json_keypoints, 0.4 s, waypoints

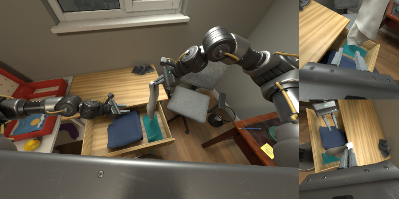R 499 -16 517, 18 62 -76, 89 22 39, 4. L 430 168 343, 43 -61 -66, -82 -57 -1, 37. Base. Head 3 54. Camera 117 4 890, 59 3 -81, 5 -100 0
{"right": {"points": [477.0, -90.3, 608.6, 488.5, -18.8, 512.1, 509.9, -13.6, 521.5]}, "left": {"points": [377.9, 242.0, 422.8, 406.6, 152.3, 343.2, 453.1, 184.7, 343.7]}, "base": [0.0, 0.0, 0.000], "head": [0.052, 0.949]}

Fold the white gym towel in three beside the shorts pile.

{"right": {"points": [482.1, -90.3, 606.6, 494.1, -18.6, 510.6, 513.3, -13.8, 518.9]}, "left": {"points": [382.4, 242.0, 421.0, 410.7, 152.3, 341.3, 457.3, 184.7, 341.5]}, "base": [-6.9, 0.0, 0.000], "head": [0.049, 0.950]}
